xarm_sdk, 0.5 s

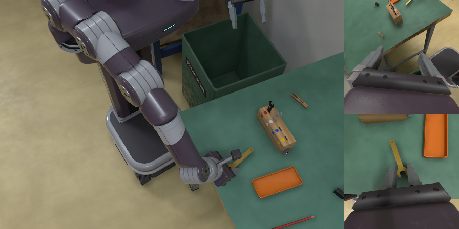R 570 36 29, 2 65 -76, 100 -2 1, 31. L 204 368 168, 72 -28 -63, -62 -66 -41, 94. Camera 786 -290 1005, -43 24 -87, 53 85 -3
right.set_servo_cartesian([569.7, 36.2, 29.4, 179.1, -40.7, 89.7])
right.set_gripper_position(279)
left.set_servo_cartesian([204.0, 368.1, 168.0, -146.9, -40.9, -66.3])
left.set_gripper_position(850)

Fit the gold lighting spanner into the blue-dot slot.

right.set_servo_cartesian([567.9, 54.6, 99.2, 154.4, -33.7, 126.6])
right.set_gripper_position(3)
left.set_servo_cartesian([203.5, 368.1, 168.0, -146.7, -40.9, -66.4])
